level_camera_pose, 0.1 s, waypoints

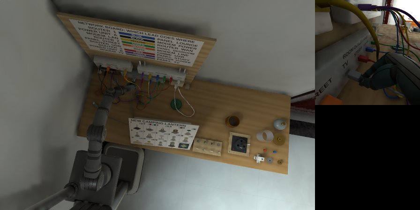R -159 1283 412, 13 73 67, 98 0 -18, 0, tips 11 33 105, 14 43 105, 6 36 55. Base. Camera 1356, 1 98 19, 100 -1 0
R460821353513573567598500482000t500500500i500500500m500500500 B500500500

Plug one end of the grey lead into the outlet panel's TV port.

R459821356512574567598500483001t503520492i504481492m500501498
